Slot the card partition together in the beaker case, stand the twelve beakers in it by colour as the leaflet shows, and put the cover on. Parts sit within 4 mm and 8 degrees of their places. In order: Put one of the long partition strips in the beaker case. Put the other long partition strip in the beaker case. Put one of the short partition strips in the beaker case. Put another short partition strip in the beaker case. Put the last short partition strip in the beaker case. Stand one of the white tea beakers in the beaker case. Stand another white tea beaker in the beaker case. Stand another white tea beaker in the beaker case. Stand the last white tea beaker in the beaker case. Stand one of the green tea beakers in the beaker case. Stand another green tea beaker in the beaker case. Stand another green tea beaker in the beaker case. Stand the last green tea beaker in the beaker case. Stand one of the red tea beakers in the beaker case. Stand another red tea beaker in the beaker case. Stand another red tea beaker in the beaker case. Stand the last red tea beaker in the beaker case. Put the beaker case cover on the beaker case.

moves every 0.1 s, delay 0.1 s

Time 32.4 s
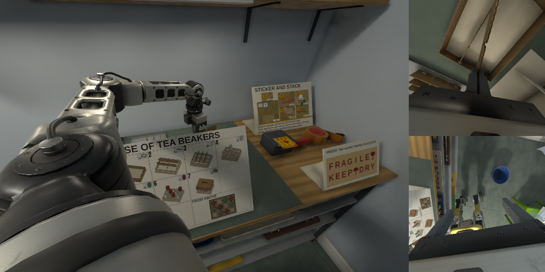C536 R591533242500600500562500421110e596491171 L491602389500600500556500417002e435534342 E552536

L539500503500518500500
L533499502500515500500
L525500501500512500500
L518500501500509500500
L514500500500506500500
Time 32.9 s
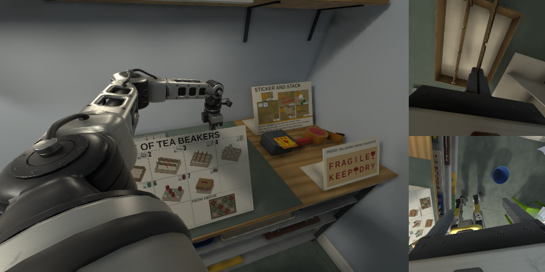C536 R591533242500600500562500421110e595491171 L508602390500600500531500405002e451533347 E552536

L508500500500503499500
hold
L499500500500500500500
hold
L500500500
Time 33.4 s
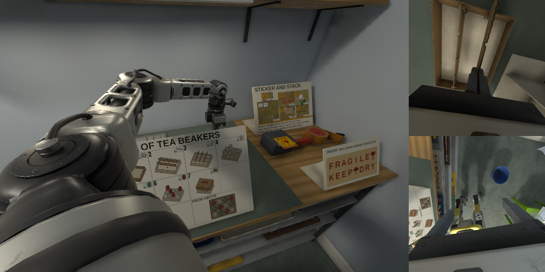C536 R591533242500600500562500421110e596491171 L511602390500600500527500404002e454533348 E552536

hold
L500501500
L501505501501500498500
L501510501501500497500
L500515501
L501517500500500499500
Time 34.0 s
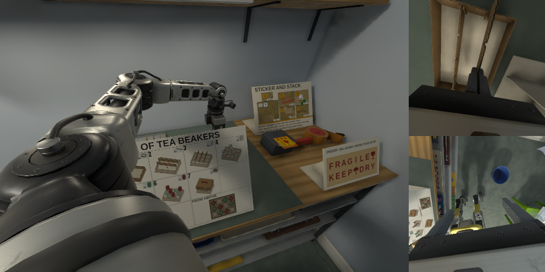C536 R591533242500600500562500421110e595491171 L511605390503600501527500404002e453534348 E552536

L501515500500500499500
L500511500
L499509500
L500507500
L499505500
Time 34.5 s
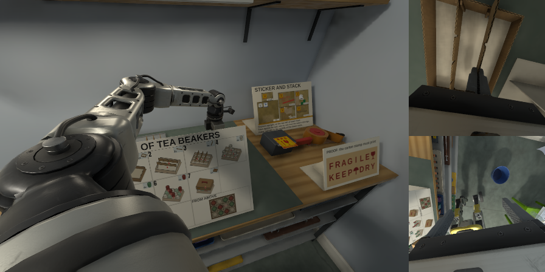C536 R591533242500600500562500421110e595491171 L511611390504600501527500404002e454537348 E552536

L497503499
L497503499500500501500
L499504500499500503500
L500506500499500503500
L501506500500500502500
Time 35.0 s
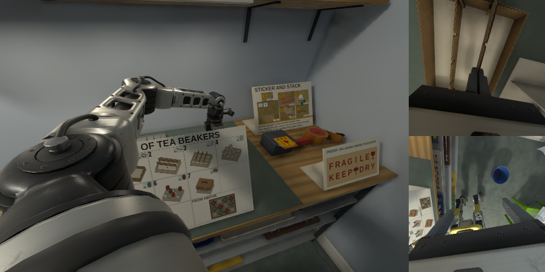C536 R591533242500600500562500421110e595491171 L511613390501600500527500404002e455537348 E552536

hold
hold
hold
L500500500
hold
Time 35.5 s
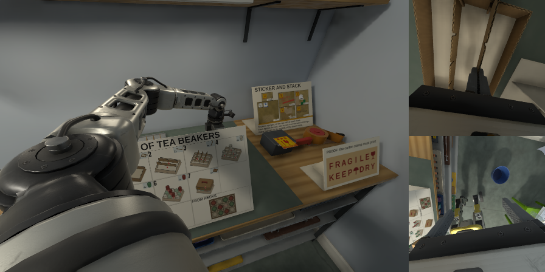C536 R591533242500600500562500421110e595491171 L511615390500600501527500404002e456538348 E552536

hold
hold
hold
L500503500
L500507500
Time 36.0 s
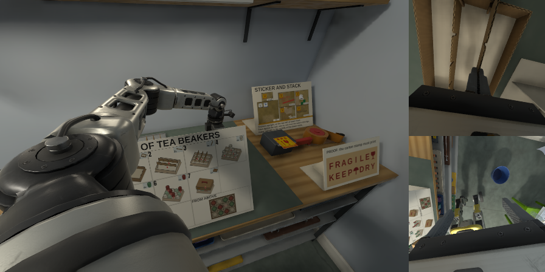C536 R591533242500600500562500421110e595491171 L511615390500600501527500404002e456538348 E552536

L500513500
L501517500
L500516500
L500512500
L500507500
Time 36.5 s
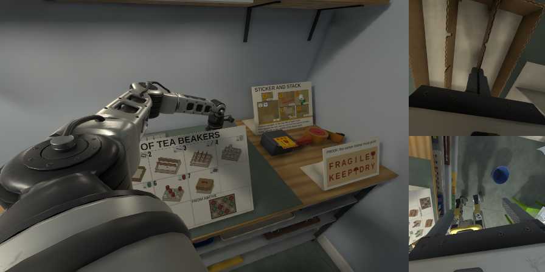C536 R591533242500600500562500421110e595491171 L511622390500600500527500404002e458540348 E552536

hold
L500500500
hold
hold
L500500500500500500520
hold
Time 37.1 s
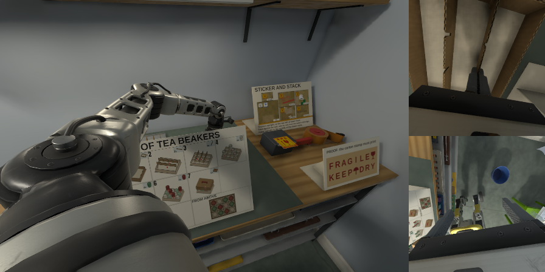C536 R591533242500600500562500421110e595491171 L511623390500600500527500404007e458541348 E552536

hold
hold
hold
hold
hold
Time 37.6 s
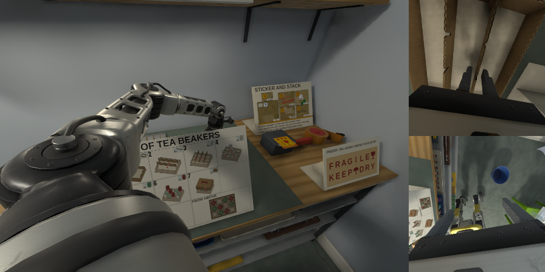C536 R591533242500600500562500421110e595491171 L511623390500600500527500404022e458541348 E552536

L500491500
L499481500500501500500
L492472500500506501500
L483470499499511501500
L476479499499516501500
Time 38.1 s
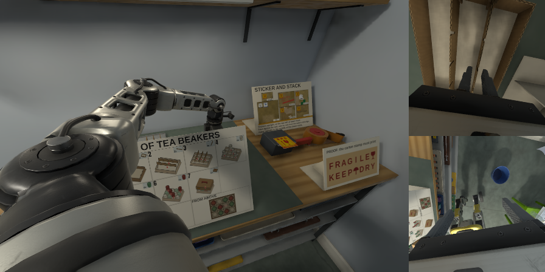C536 R591533242500600500562500421110e595491171 L509614390499600501522501402022e455538348 E552536

L472491499500518502500
L471498499500519502500
L471500499500520502500
L471500499500520502500
L471500499500520502500
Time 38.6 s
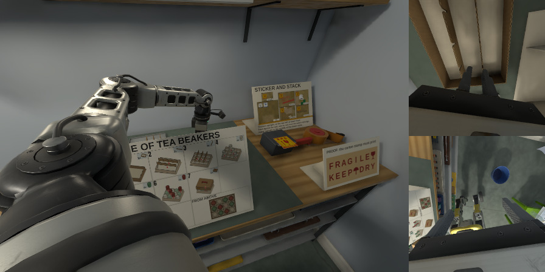C536 R591533242500600500562500421110e595491171 L494610389496600501487501401022e443536345 E552536

L471500499500520502500
L471500499500520502500
L471500499500519502500
L471500499501519502500
L471500499501520502500
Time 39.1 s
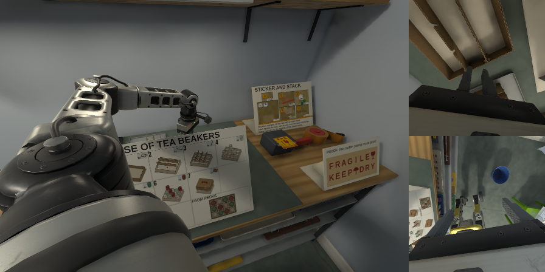C536 R591533242500600500562500421110e595491171 L478610389494600503453500412022e432535340 E552536

L471500499501520501500
L471500499501520501500
L471500499501519502500
L472500500501519502500
L472500500501520501500e483500485
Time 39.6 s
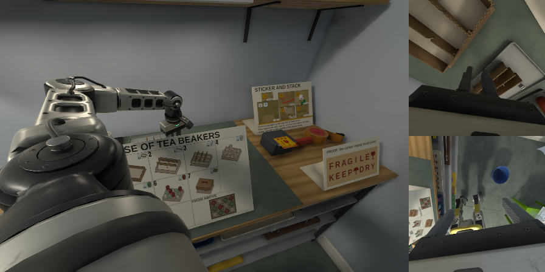C536 R591533242500600500562500421110e595491171 L463610388493599508425500434022e421534333 E552536

Re500502500 L472500499501520501500e482502484
L472500499502519501500
L476501500502517501500
L480503499501514501500
L488506500500509500500
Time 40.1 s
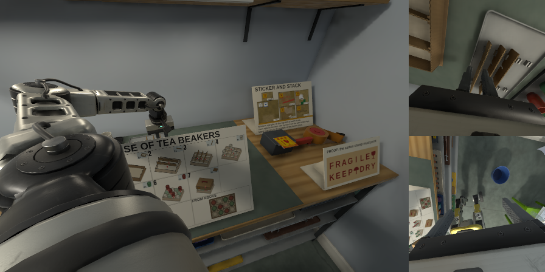C536 R591533242500600500562500421110e596491171 L449610388495599513407500463022e413533325 E552536

L494509500500504500500
L498507500
hold
L500500500
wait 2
L498505506
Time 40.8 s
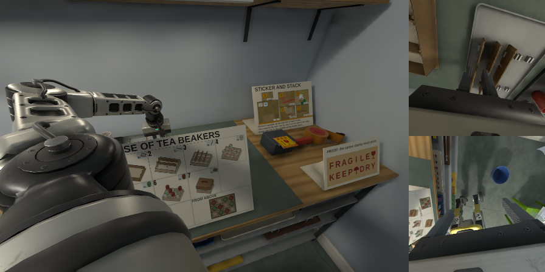C536 R591533242500600500562500421110e595491171 L446613388496599513405500469022e411533324 E552536

L496510511
L495518515
L495523515
L497520511
L499513505
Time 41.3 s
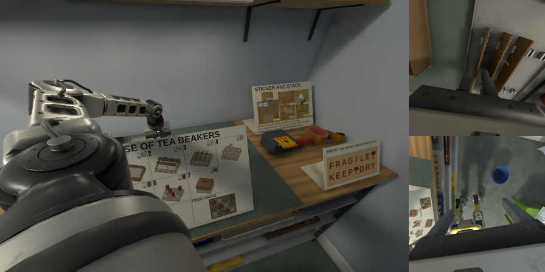C536 R591533242500600500562500421110e595491171 L444621394496599513405500469022e416534329 E552536

L499506502
hold
hold
hold
L500500500500500500478
hold
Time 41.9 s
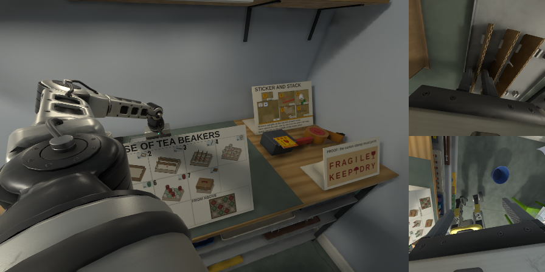C536 R591533242500600500562500421110e595491171 L444623395496599513405500469022e418534331 E552536

hold
hold
hold
hold
L500493500
L500483499
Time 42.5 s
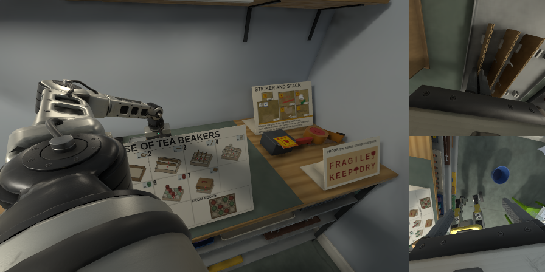C536 R591533242500600500562500421110e595491171 L444623395496599513405500469002e418534331 E552536

L501470499
L502462500
L512458501
L524462502
L539476504499501500500
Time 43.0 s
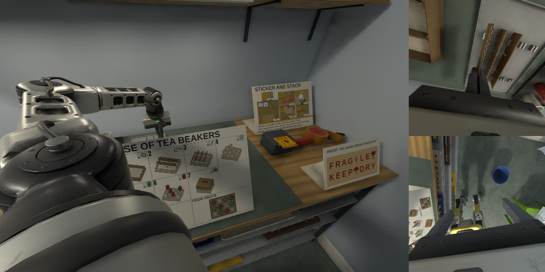C536 R591533242500600500562500421110e596491171 L447605395496599513405500469002e414533327 E552536

L550491505
L555500505499501500500
L555501504
Re501500500 L554500504499501499500e535498522
L554500504e539496521
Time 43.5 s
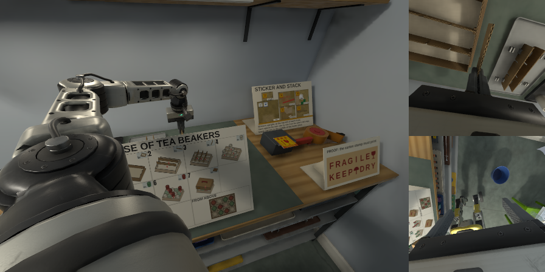C536 R591533242500600500562500421110e595491171 L474601397496599512405500470002e426534337 E552536

L555499506500501499500e542497519
L554501504499501500500e544500517
L554500504e546502513
L554500504499501499500
L554500504
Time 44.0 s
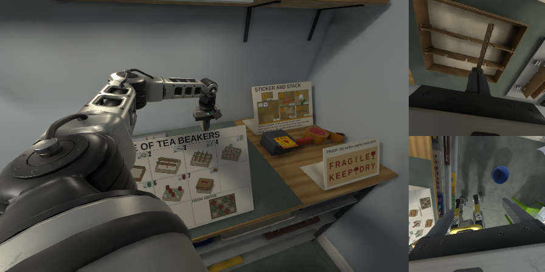C536 R591533242500600500562500421110e596491171 L503601400497599510404500472002e449533347 E552536

L550502504
L539510503500501500500
L526517502
L512518502
L504513501
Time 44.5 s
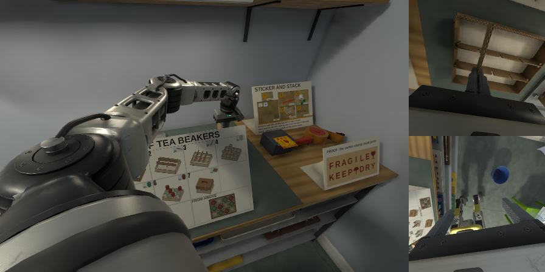C536 R591533242500600500562500421110e596491171 L523606401497600509404500473002e472537349 E552536

L500507500
hold
hold
hold
L499502500
L499505501499500500500
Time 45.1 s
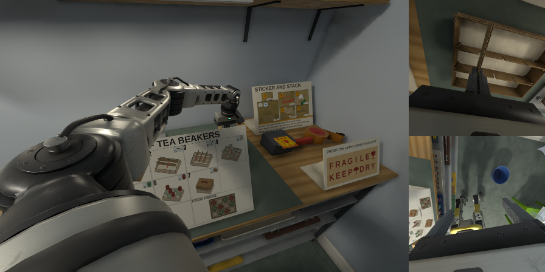C536 R591533242500600500562500421110e596491171 L524609402497600509404500473002e474538349 E552536

L500507501
L501507500
L500504501
L499503503
L499503502502500500500
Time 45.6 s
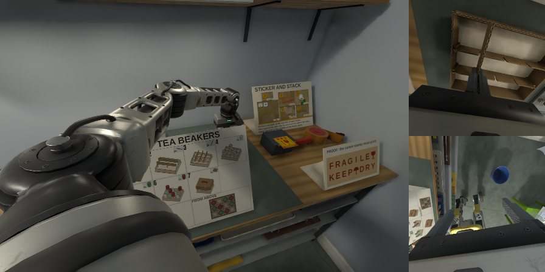C536 R591533242500600500562500421110e596491171 L524612402497600508404500473002e475540348 E552536

L500504500504500501500
L500505499
L500506499502500501500
hold
L500501500501500500500
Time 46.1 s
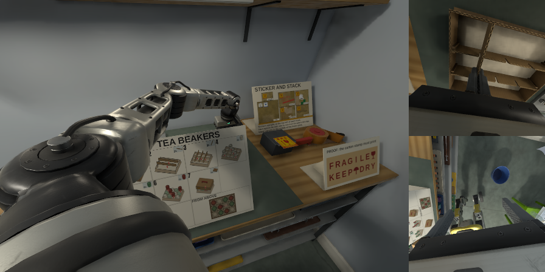C536 R591533242500600500562500421110e596491171 L523614402496599513404500473002e474540348 E552536

hold
hold
L500503500
L500506500
L500512500
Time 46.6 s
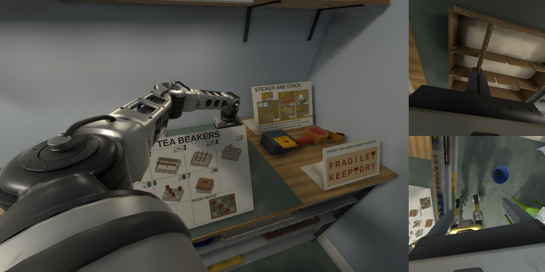C536 R591533242500600500562500421110e596491171 L523615402496599513404500473002e474541348 E552536

L500517500
L500517500
L501513500
L500507500
L500502500
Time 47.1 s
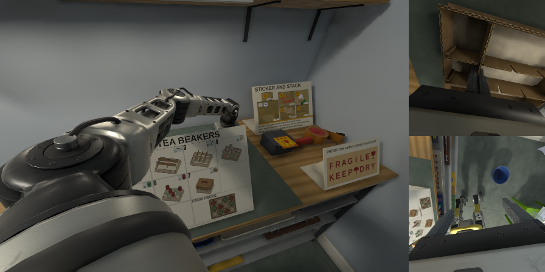C536 R591533242500600500562500421110e596491171 L523623402496599513404500473002e476544348 E552536

hold
hold
L500500500500499500520
hold
hold
hold
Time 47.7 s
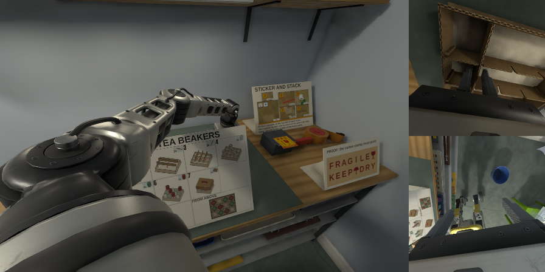C536 R591533242500600500562500421110e596491171 L523623402496599513404500472022e477545347 E552536

hold
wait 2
L500491500
L498481500
L488471498
L475468495499500500500
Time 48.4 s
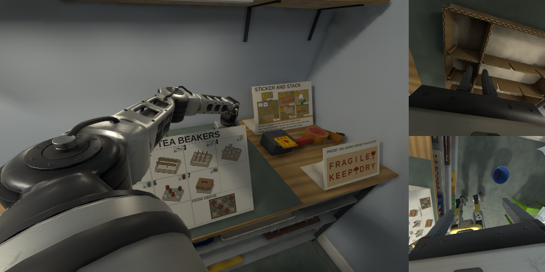C536 R591533242500600500562500421110e596491171 L523619402496599513404500472022e475543348 E552536

L460477492498500499500
L450492490497499499500
L445500489497499499500
L445501489497500500500
L445500489497500500500
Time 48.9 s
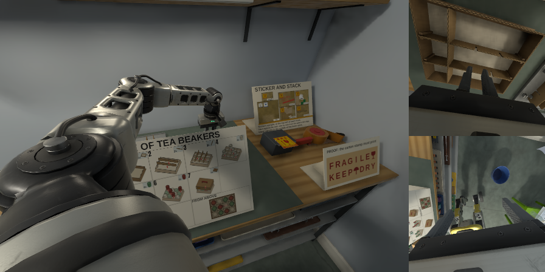C536 R591533242500600500562500421110e596491171 L502610398497599510404501471022e450536347 E552536

L445500489497499499500
L444500489497499499500
L444500489497499500500
L445500489497499500500
L445501489497499499500
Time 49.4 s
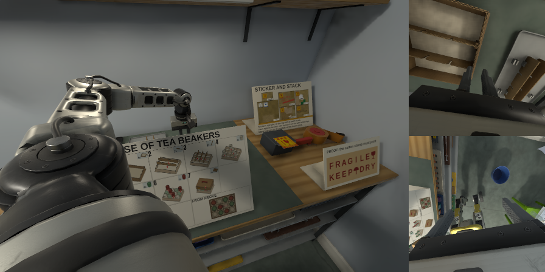C536 R591533242500600500562500421110e596491171 L473610392498600506404500471022e427535337 E552536

L445500489497500499500
Re500499500 L447500490497500500500e474498477
L453501491498499500500
L462503493498499499500
L476506495
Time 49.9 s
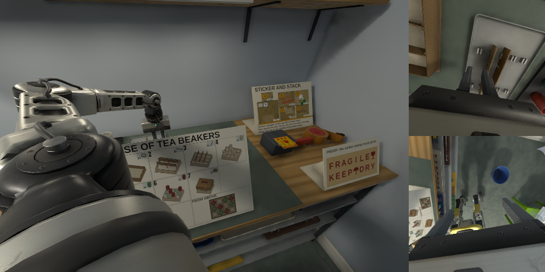C536 R591533242500600500562500421110e596491171 L445610386500600501405500469022e412533325 E552536

L490509498
L497507500
hold
hold
L501500500
